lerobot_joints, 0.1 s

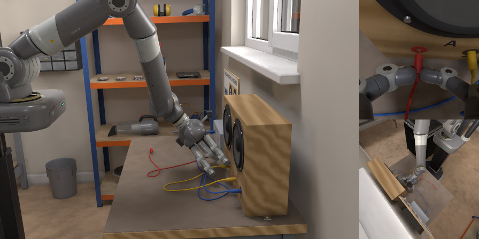R joints 10 55 23 114 43 -42 65, 698 83 53, 67 -3 -74, -4 -100 0, 4, tips 0 -16 158, 30 122 160, 0 12 161, -30 125 156. Torso joints 834. Camera 500 -1142 537, 5 96 -26, 100 -6 -3
{"j1.pos": 9.6, "j2.pos": 54.9, "j3.pos": 23.4, "j4.pos": 114.4, "j5.pos": 43.3, "j6.pos": -41.7, "j7.pos": 64.9, "grip.pos": 3, "thumb_x.pos": 0.0, "thumb_y.pos": -16.0, "thumb_z.pos": 158.0, "index_x.pos": 30.3, "index_y.pos": 121.9, "index_z.pos": 159.6, "middle_x.pos": 0.0, "middle_y.pos": 11.6, "middle_z.pos": 160.8, "ring_x.pos": -30.3, "ring_y.pos": 125.3, "ring_z.pos": 156.1, "t1.pos": 833.6}

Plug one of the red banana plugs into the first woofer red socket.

{"j1.pos": 9.6, "j2.pos": 55.0, "j3.pos": 23.3, "j4.pos": 113.7, "j5.pos": 43.3, "j6.pos": -41.2, "j7.pos": 64.4, "grip.pos": 0, "thumb_x.pos": 0.0, "thumb_y.pos": -2.6, "thumb_z.pos": 149.5, "index_x.pos": 30.3, "index_y.pos": 121.8, "index_z.pos": 159.4, "middle_x.pos": 0.0, "middle_y.pos": -12.0, "middle_z.pos": 144.7, "ring_x.pos": -30.3, "ring_y.pos": 125.3, "ring_z.pos": 156.1, "t1.pos": 833.6}
